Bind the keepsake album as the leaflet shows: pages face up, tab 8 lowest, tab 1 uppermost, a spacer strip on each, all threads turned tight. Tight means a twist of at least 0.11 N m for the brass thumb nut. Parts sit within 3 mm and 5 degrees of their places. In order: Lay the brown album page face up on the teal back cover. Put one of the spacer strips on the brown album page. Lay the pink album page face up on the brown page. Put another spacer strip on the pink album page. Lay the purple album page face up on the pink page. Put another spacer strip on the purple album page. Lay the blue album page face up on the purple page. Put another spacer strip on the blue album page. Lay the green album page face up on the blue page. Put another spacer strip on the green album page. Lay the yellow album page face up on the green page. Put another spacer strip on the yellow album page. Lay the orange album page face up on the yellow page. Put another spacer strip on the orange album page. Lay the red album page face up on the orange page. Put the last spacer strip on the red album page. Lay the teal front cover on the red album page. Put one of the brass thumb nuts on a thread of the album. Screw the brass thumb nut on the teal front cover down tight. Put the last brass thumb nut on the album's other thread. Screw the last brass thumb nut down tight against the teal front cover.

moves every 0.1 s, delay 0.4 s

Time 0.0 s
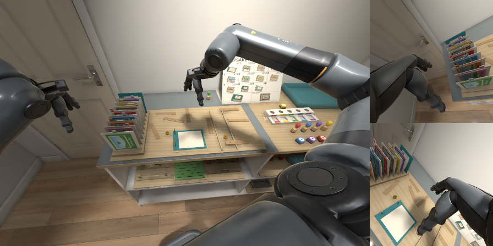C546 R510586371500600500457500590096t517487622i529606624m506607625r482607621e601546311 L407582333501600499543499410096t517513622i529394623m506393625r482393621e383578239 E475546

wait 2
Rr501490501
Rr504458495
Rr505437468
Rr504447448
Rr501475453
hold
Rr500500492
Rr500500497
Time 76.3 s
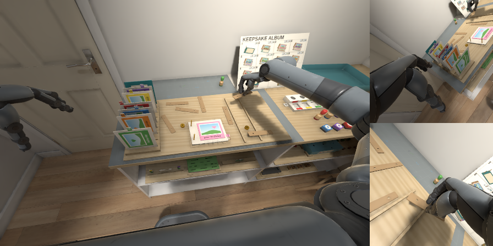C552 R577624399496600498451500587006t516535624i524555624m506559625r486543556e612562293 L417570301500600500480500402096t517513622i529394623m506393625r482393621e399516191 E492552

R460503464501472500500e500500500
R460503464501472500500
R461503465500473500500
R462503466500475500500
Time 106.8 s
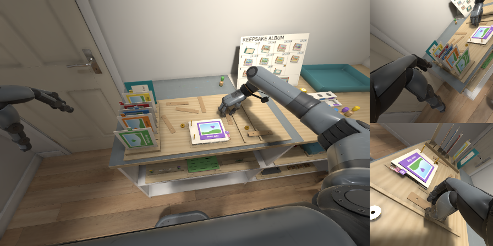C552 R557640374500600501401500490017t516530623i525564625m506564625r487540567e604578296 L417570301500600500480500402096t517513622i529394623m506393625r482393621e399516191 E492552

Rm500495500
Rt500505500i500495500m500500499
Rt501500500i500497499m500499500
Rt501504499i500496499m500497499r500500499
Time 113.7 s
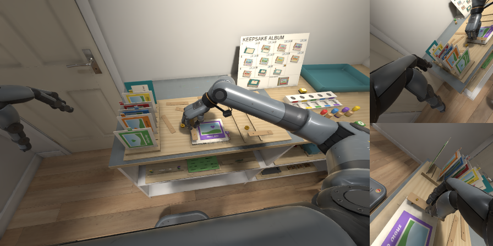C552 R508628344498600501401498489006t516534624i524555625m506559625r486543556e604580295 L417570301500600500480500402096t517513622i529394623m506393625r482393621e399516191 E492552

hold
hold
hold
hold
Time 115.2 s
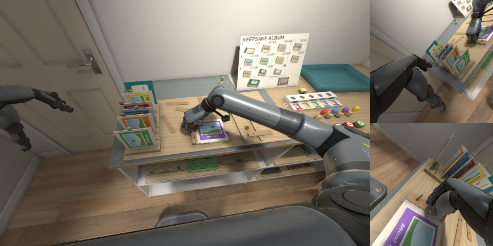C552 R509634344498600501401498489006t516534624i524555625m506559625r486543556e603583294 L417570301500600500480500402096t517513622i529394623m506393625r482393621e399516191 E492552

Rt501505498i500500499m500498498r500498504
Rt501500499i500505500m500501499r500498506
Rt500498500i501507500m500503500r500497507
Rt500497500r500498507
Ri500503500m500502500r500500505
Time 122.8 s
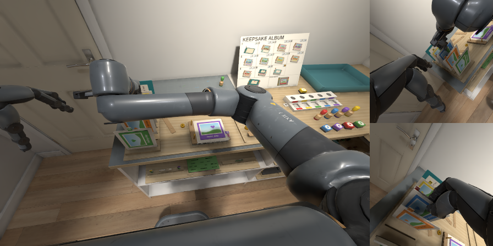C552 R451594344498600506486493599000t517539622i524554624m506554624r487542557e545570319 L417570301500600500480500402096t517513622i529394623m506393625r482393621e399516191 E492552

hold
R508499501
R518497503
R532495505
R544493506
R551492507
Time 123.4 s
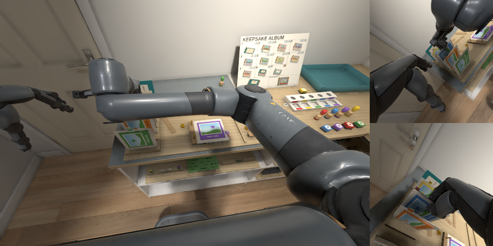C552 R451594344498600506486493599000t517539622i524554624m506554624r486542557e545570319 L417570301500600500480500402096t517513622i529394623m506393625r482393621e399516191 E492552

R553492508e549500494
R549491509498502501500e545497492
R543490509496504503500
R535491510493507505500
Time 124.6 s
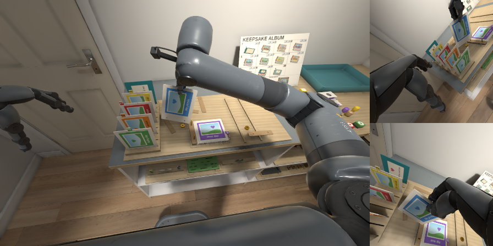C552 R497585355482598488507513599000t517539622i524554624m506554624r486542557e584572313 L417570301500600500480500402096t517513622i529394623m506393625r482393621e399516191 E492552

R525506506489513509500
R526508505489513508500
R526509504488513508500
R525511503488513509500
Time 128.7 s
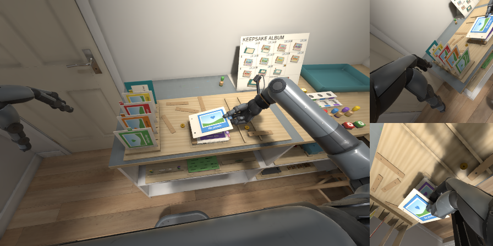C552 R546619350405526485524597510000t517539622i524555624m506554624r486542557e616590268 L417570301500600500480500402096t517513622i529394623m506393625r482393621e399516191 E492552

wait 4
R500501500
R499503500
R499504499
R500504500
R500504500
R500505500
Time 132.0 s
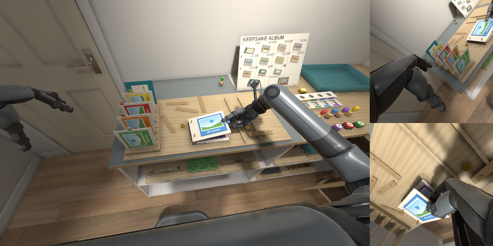C552 R546626350405526485524596510000t517539622i524555624m506554624r486542557e614592267 L417570301500600500480500402096t517513622i529394623m506393625r482393621e399516191 E492552

R500501500
hold
hold
Rt502518493i499489496m500491496
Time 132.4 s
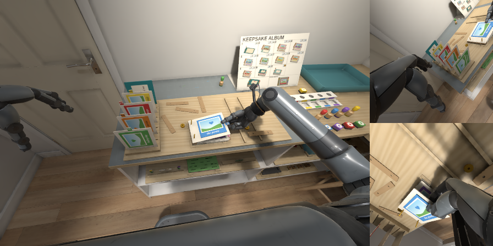C552 R546629350405526485524597510000t517539622i524555624m506554624r486542557e614593267 L417570301500600500480500402096t517513622i529394623m506393625r482393621e399516191 E492552

Rt500506498i500496499m500497499
Rt500499500i500501500m500501500
Rt500499500i500501500
Rt500499500i500502500m500502500
Rt500498500i500502500m500502500
Rt500496500i500504500m500504500
hold
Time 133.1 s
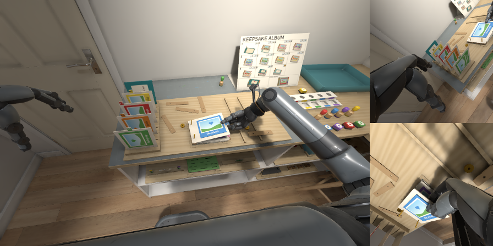C552 R546629350405526485524597510001t517537623i524556625m506555625r486542557e614593267 L417570301500600500480500402096t517513622i529394623m506393625r482393621e399516191 E492552

Rt500499500
hold
hold
R501500500500500497500
R501500500500501494500
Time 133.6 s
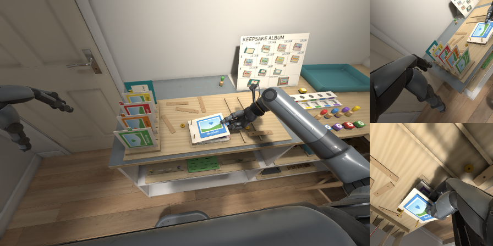C552 R546629350405526485524597510009t517534623i525560625m506559625r486542557e614593267 L417570301500600500480500402096t517513622i529394623m506393625r482393621e399516191 E492552

R501500500500501489500
R502501500500501485500
R503501500500502483500
R504502500500502483500
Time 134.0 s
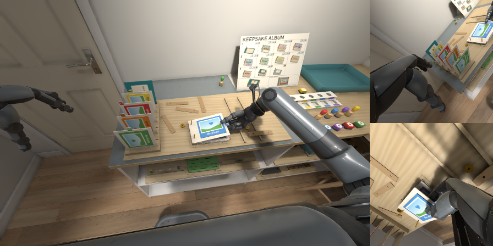C552 R546629350405527485526596510010t517534623i525561625m506560625r486542557e614592267 L417570301500600500480500402096t517513622i529394623m506393625r482393621e399516191 E492552

R508501501501502485500
R513499502501501487500
R516496502501500488500
R516494502501500488500
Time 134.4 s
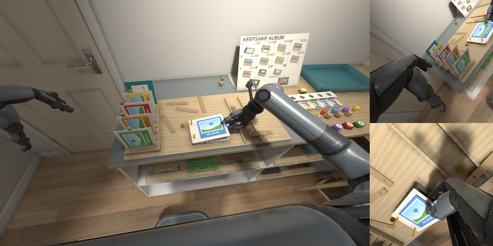C552 R547630350412546487545589509010t517534623i525561625m506560625r486542557e616588270 L417570301500600500480500402096t517513622i529394623m506393625r482393621e399516191 E492552

R513488502502500487500
R509482502503498485500t500499500m500501500r500499502
R503480504504493485500i500501500m500502500r500499505
R497482507504487487500t500498501r500498506
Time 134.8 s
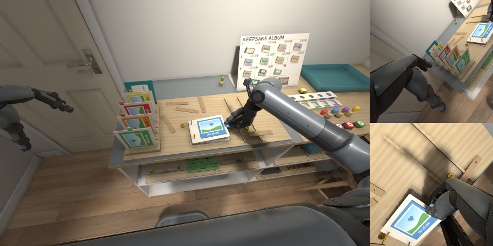C552 R552630351423563489562578509010t517534623i525561625m506560625r486542557e617584273 L417570301500600500480500402096t517513622i529394623m506393625r482393621e399516191 E492552

R493487511504479489500r500499506
R489492514505473491500r500499505
R487495515506470493500
R486496514505469494500r500500502
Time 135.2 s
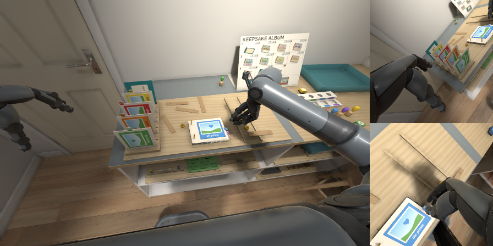C552 R557624352438578489576563516011t517533623i525561625m506561625r487541559e617578277 L417570301500600500480500402096t517513622i529394623m506393625r482393621e399516191 E492552

R486495514505469494500
R486495514506470494500r500500501
R485496514506470494500
R486497514506469495500e495494509
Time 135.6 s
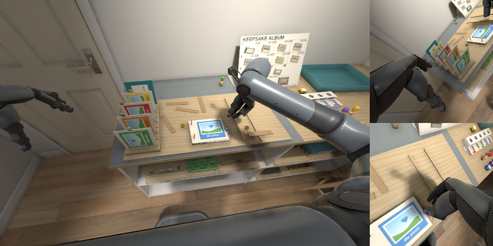C552 R553620357457587476573549548013t517532624i525562625m506562625r487540565e613576285 L417570301500600500480500402096t517513622i529394623m506393625r482393621e399516191 E492552

R487499513507469499500
R488500512507469501500
R488501512507469503500
R488501513508469504500
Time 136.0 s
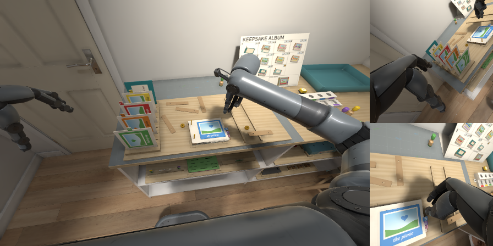C552 R547619364482593468542536583013t517532624i525562625m506562625r487540567e609575293 L417570301500600500480500402096t517513622i529394623m506393625r482393621e399516191 E492552

R488502512507468504500
R488502512507468504500
R488501512507469504500
R488501512507469504500
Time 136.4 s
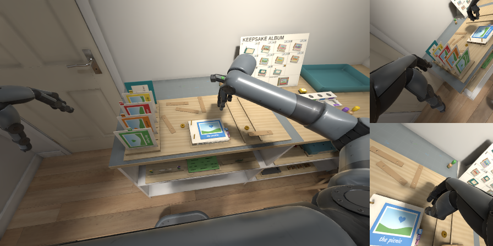C552 R542619370495596473498527596013t517532624i525562625m506562625r487540567e608575293 L417570301500600500480500402096t517513622i529394623m506393625r482393621e399516191 E492552

R488501512507469504500
R488501512507468504500
R488502512507468504500
R489502512507469504500
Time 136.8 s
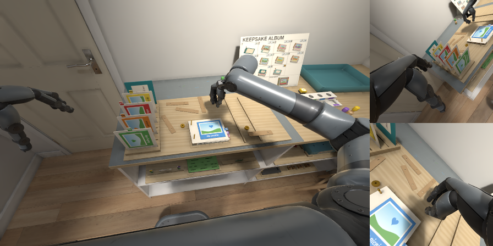C552 R537620374501598482458517589013t517532624i525562625m506562625r487540567e608575294 L417570301500600500480500402096t517513622i529394623m506393625r482393621e399516191 E492552

R488504513506470503500
R487506515505471503500
R485511517503472502500
R484514519502474501500
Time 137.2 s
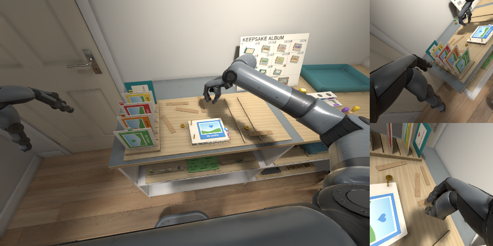C552 R532620380502600493421506561013t517532624i525562625m506562625r487540567e603576298 L417570301500600500480500402096t517513622i529394623m506393625r482393621e399516191 E492552

R484515519501476500500
R486515517500478500500
R489511513500483500500
R493507508501489500500
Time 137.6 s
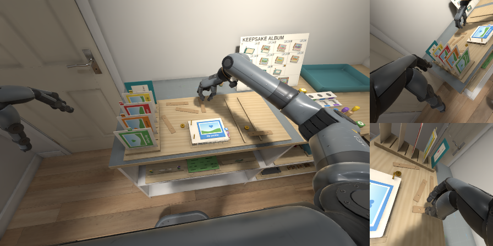C552 R526624387499600500402499522013t517532624i525562625m506562625r487540567e592578306 L417570301500600500480500402096t517513622i529394623m506393625r482393621e399516191 E492552

R498503504
hold
R501500500
hold
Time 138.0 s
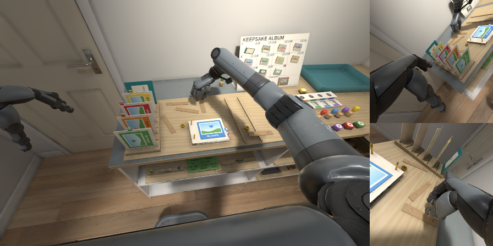C552 R520630393498600500401498490013t517532624i525562625m506562625r487540567e572575316 L417570301500600500480500402096t517513622i529394623m506393625r482393621e399516191 E492552

hold
hold
R503503500t500498500i500502500m500502500
R506506501
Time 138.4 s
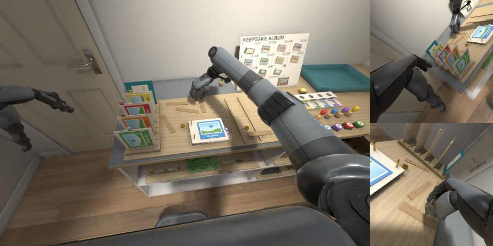C552 R519631395499600501401499486013t517532624i525562625m506562625r487540567e568574317 L417570301500600500480500402096t517513622i529394623m506393625r482393621e399516191 E492552

R508510501
R509513501
R508514501
R505512501500500499500
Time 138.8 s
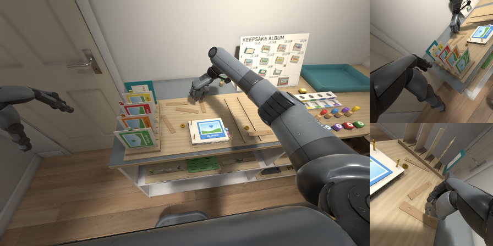C552 R519631395499600501401499486014t517532624i525562625m506562625r487540567e568574317 L417570301500600500480500402096t517513622i529394623m506393625r482393621e399516191 E492552

R502510500
R500508500
R500506500
R500503500
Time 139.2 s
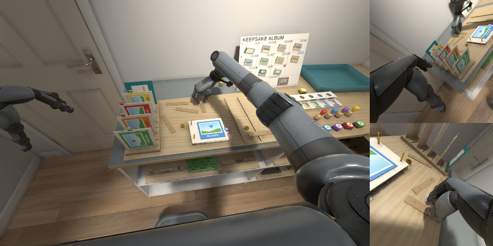C552 R523637395499600501401499486017t517530624i525564625m506564625r487540567e567575317 L417570301500600500480500402096t517513622i529394623m506393625r482393621e399516191 E492552

hold
hold
hold
hold
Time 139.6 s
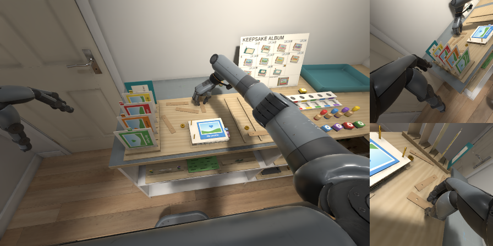C552 R523640395500600501401500486017t517530624i525564625m506564625r487540567e565576317 L417570301500600500480500402096t517513622i529394623m506393625r482393621e399516191 E492552

Rt500499500
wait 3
Rt500499500
Rt500502500i500497500m500497500
Rt500505500i500495500m500495500
Rm500495500
Rt500505500i499494500m500494500
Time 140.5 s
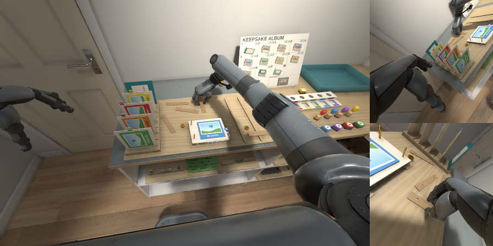C552 R523640395500600501401500486017t517530624i525564625m506564625r487540567e565576318 L417570301500600500480500402096t517513622i529394623m506393625r482393621e399516191 E492552

Rt500506500i499494500m500500499
Rt500507499i499494499m500500499
Rt500507499i499494499
hold
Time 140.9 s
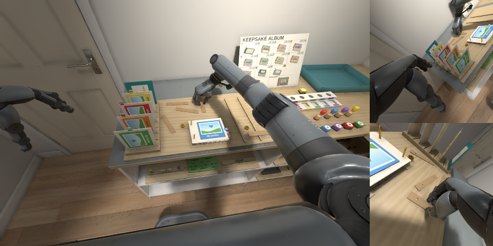C552 R523640395500600501401500486013t517531624i525560625m506561625r487540567e565576318 L417570301500600500480500402096t517513622i529394623m506393625r482393621e399516191 E492552

Rt501506498i500497499m500498499r500500499
Rt501510497i500495498m500496499r500500497
Rt502513496i499494497m500495498
Rr500500497
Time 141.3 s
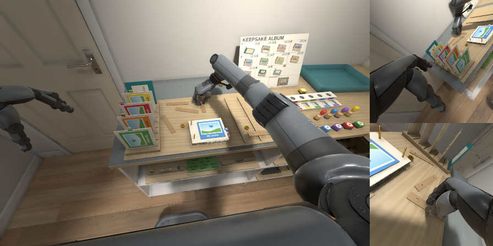C552 R523640395500600501401500486007t516535624i524555625m506560624r487540567e565576318 L417570301500600500480500402096t517513622i529394623m506393625r482393621e399516192 E492552

Rr500500497
R500501500r500500497
R500497500
R500493500r500500497
R501489499
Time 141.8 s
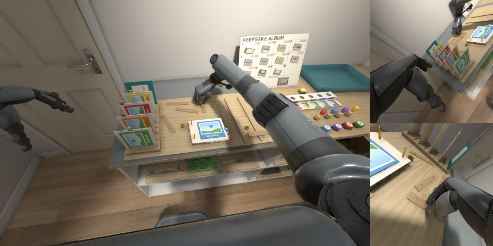C552 R523640395500600501401500486006t516535624i524556625m506559624r487540563e565576318 L417570301500600500480500402096t517513622i529394623m506393625r482393621e399516192 E492552

R501489499
R500492500t502513496r500501498
R499496500
hold
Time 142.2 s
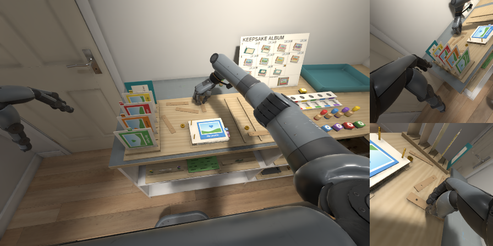C552 R523639395500600501401500486006t516535624i524555625m506560624r487540561e566576317 L417570301500600500480500402096t517513622i529394623m506393625r482393621e399516191 E492552

Rr500501499
hold
R500499499
R500495495e513500497
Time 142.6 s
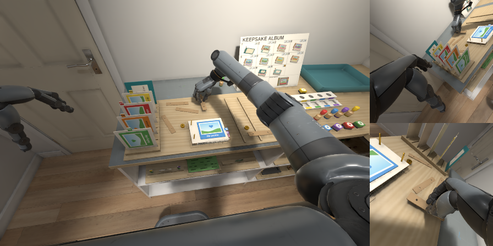C552 R523635395500600501401500486006t516535624i524555625m506560624r487541558e567575317 L417570301500600500480500402096t517513622i529394623m506393625r482393621e399516191 E492552

R500489490e523501494
R499481481
R498474472
R498474464
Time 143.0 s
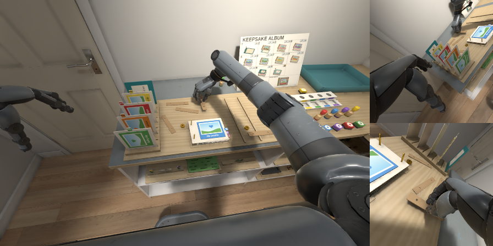C552 R523634394500600501401500486006t516535624i524555625m506560624r487542557e570575317 L417570301500600500480500402096t517513622i529394623m506393625r482393621e399516191 E492552

R497478460499500500500
R496488456
R495497453e532502477
R495503452
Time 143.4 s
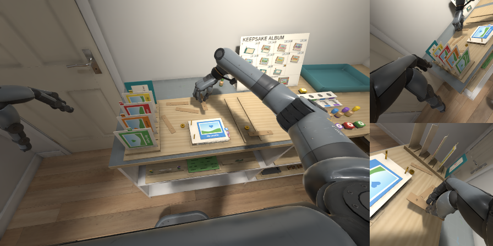C552 R522626385500600501401500486006t515535624i524555625m506560624r487542557e581576312 L417570301500600500480500402096t517513622i529394623m506393625r482393621e399516191 E492552

R496505453
R497506457499499500500
R497505463
R497504473
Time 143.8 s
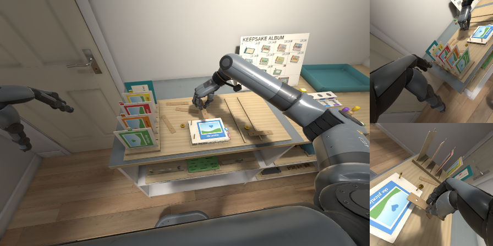C552 R521621366500600501401500486006t515535624i524555625m506560624r487542557e597577303 L417570301500600500480500402096t517513622i529394623m506393625r482393621e399516191 E492552

R498502483
R500501493499500500500
R500501498
hold
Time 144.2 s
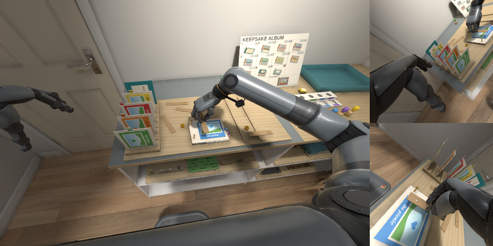C552 R519623349500600501401500485006t515535624i524555625m506560624r487542557e606578294 L417570301500600500480500402096t517513622i529394623m506393625r482393621e399516191 E492552

hold
hold
R495500500500501500500
R490500499501503501500
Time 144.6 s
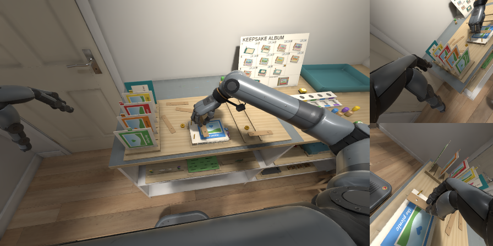C552 R519624345500600500401500485006t515535624i524555625m506560624r487542557e608578292 L417570301500600500480500402096t517513622i529394623m506393625r482393621e399516191 E492552

R484501498501503502500
R480501497501503502500
R482501498501503501500
R487501498
R493502499
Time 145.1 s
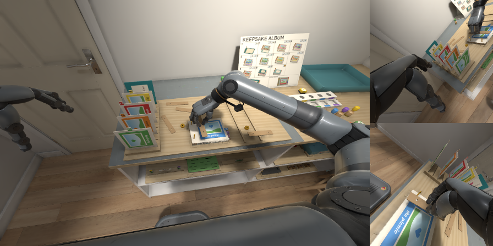C552 R517624345499600501401499487006t515535624i524555625m506560624r487542557e607579292 L417570301500600500480500402096t517513622i529394623m506393625r482393621e399516191 E492552

R496502499
hold
R500500500
hold
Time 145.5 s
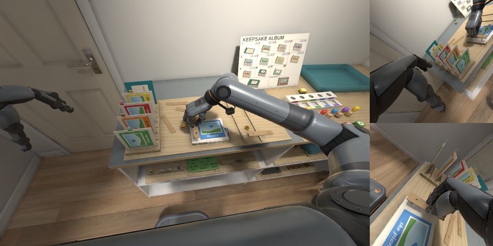C552 R510624344498600502400498491006t515535624i524555625m506560624r487542557e605581294 L417570301500600500480500402096t517513622i529394623m506393625r482393621e399516191 E492552

hold
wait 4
R499501500
R499502499
R500503499
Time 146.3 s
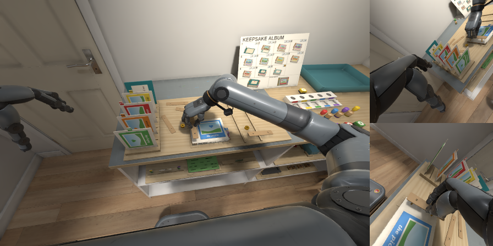C552 R509625344497600502400498491006t515535624i524555625m506560624r487542557e604581294 L417570301500600500480500402096t517513622i529394623m506393625r482393621e399516191 E492552

R500505500
R500506500
R500505500
R500504500
R500503500
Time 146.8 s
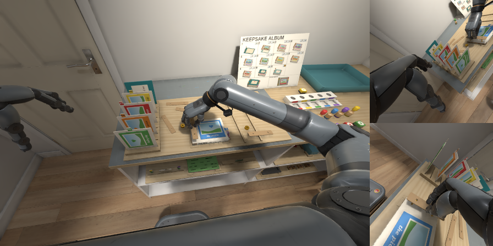C552 R509626344497600502400498491006t515535624i524555625m506560624r487542557e604582294 L417570301500600500480500402096t517513622i529394623m506393625r482393621e399516191 E492552

R500502499
hold
R500501500
hold
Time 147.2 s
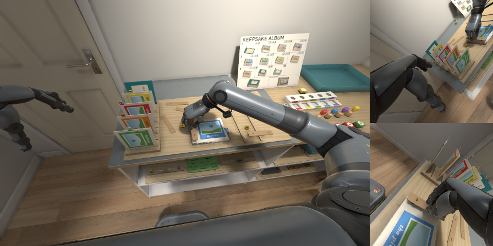C552 R509628344497600502400498491006t515535624i524555625m506560624r487542557e604583294 L417570301500600500480500402096t517513622i529394623m506393625r482393621e399516191 E492552

hold
hold
hold
hold
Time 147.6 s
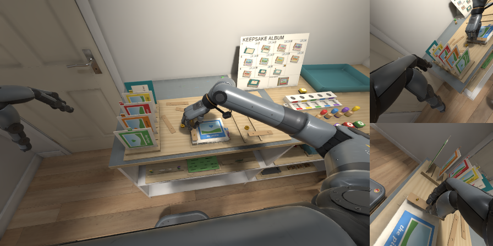C552 R509628344497600502400498491006t515535624i524555625m506560624r487542557e604583294 L417570301500600500480500402096t517513622i529394623m506393625r482393621e399516191 E492552

R500502500
R501505500
R501509500
R500511500
R500509500
R500506500
R500504500
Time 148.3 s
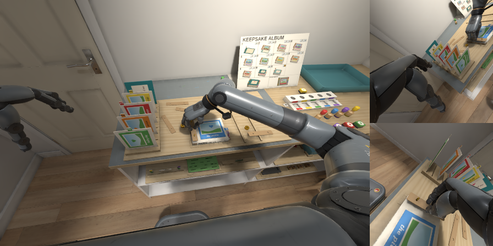C552 R509630344497600502400498491006t515535624i524555625m506560625r487542557e604583293 L417570301500600500480500402096t517513622i529394623m506393625r482393621e399516191 E492552

hold
R500500499
hold
hold
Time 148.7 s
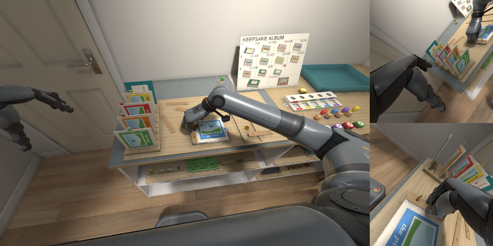C552 R509633344497600502400498491006t515535624i524555625m506560625r487542557e603585293 L417570301500600500480500402096t517513622i529394623m506393625r482393621e399516191 E492552

Rr500501500
Rt502509497i500497499m500496499r500500502
Rt502502499i500502500m500499500r500499505
Rt501497500i501506500m500501500r500500507
Rt501496500i501506500r500498507
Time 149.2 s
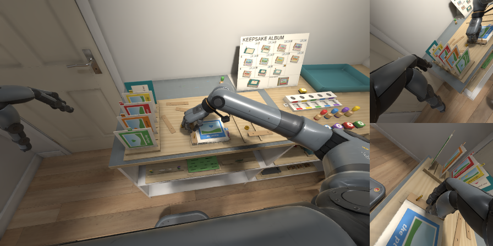C552 R509634344497600502400498491006t515535624i524555625m506560625r487542557e603585293 L417570301500600500480500402096t517513622i529394623m506393625r482393621e399516191 E492552

Rt501496500m500501500r500499505
Rt500498500m500501500r500499503
hold
hold
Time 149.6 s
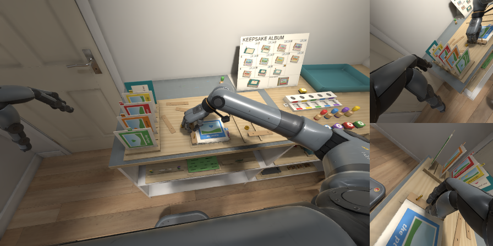C552 R509634344497600502400498491009t516534624i525559625m506561625r487542563e603585293 L417570301500600500480500402096t517513622i529394623m506393625r482393621e399516191 E492552

R500497500
R500493500
R500483500
R499474500500502500500e504487504
R495465498500507500500
